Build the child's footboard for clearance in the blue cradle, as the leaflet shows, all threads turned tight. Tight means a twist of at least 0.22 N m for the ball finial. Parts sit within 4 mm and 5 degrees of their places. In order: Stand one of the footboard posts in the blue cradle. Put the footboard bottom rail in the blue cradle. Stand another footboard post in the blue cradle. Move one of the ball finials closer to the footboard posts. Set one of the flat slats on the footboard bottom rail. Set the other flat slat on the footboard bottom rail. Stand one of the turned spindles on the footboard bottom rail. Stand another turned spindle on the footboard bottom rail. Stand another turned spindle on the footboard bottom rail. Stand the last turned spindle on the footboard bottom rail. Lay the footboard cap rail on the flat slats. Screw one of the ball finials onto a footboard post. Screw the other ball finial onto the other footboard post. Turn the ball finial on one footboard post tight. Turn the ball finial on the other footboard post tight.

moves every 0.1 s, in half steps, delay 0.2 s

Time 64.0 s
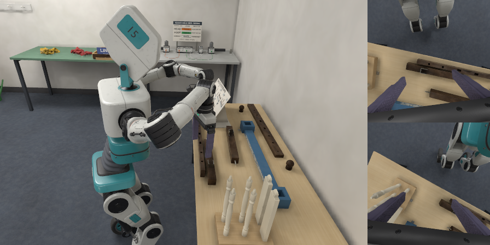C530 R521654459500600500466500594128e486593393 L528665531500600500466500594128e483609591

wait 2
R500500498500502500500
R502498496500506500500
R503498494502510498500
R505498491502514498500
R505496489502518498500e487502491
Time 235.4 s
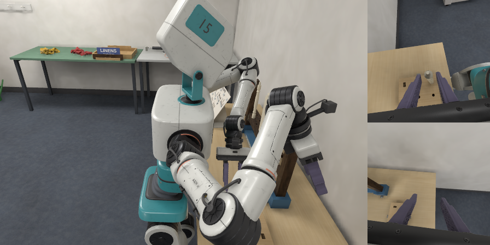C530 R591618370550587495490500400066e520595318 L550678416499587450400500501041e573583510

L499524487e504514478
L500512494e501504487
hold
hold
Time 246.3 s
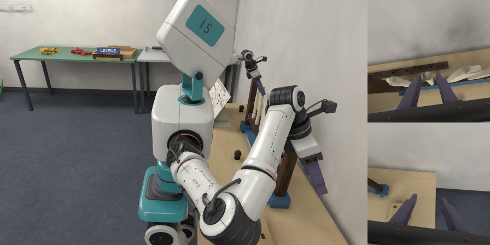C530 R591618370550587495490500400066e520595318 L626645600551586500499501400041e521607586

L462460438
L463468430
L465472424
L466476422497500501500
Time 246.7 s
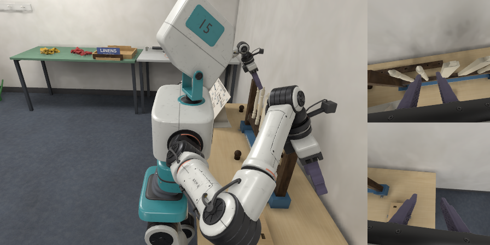C530 R591618370550587495490500400066e520595318 L617634591551586500499501400041e515608587

L468478423497498501500
L468480423
L470480424
L469480426499498502500
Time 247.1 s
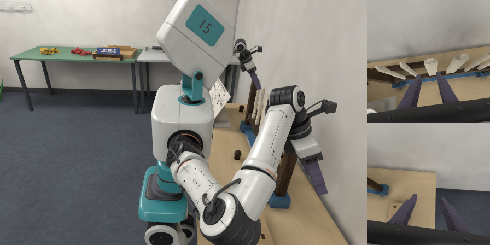C530 R591618370550587495490500400066e520595318 L610628574551586501500501400041e513610588

L469482426499496502500
L471484426497496501500e509474495
L473482427497496501500
L473482425
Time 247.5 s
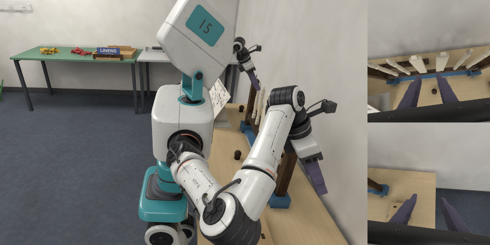C530 R591618370550587495490500400066e520595318 L603623558551586502502501400041e514607587

L473484425499498502500
L474484430499496502500
L477486437499496502500
L484490453
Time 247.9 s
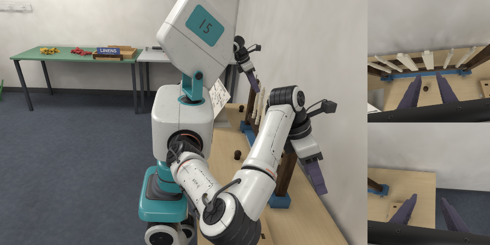C530 R591618370550587495490500400066e520595318 L596619541551586503505500400041e518600586

L492494471
L496498488497500501500
hold
hold
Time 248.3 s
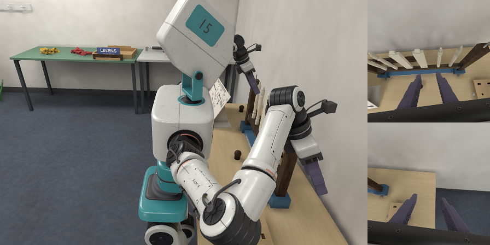C530 R591618370550587495490500400066e520595318 L593617530550586504507500400041e522594583

hold
B499500496
B497500491
B495500485
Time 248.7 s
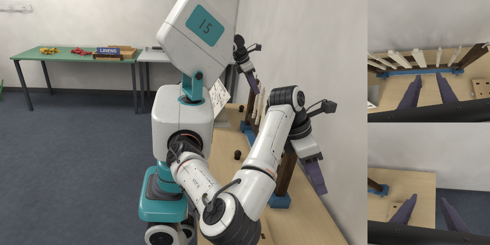C530 R591618370550587495490500400066e520595318 L593617530550587503507500400041e522594583

B493500479
R498500499 B491500473
B489500467
L501500498 B488501462
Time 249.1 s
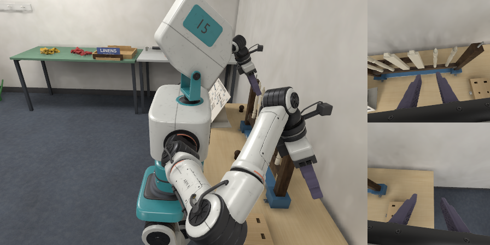C530 R585618365550587493486500401066e512595317 L594617526550587501503499400041e525594581

B486501457
R500500500 B484501451
B483501446
R498500498 B481501442
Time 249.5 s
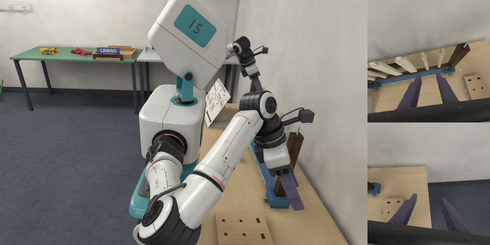C530 R569618355548587487475500403066e491595316 L597617513550587495491500400041e535593577

B480501439
B479501435
B478501431
B476501427
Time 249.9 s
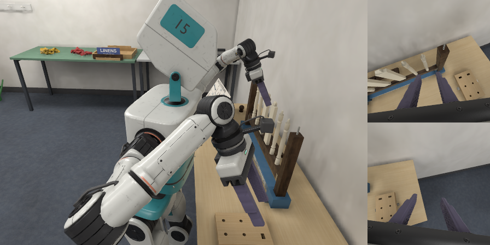C530 R542618343545586479458500409066e458595319 L598617494548587487474500404041e549593568

R498500500 B475502425
B475502422
L500500500 B475502420
B474502419
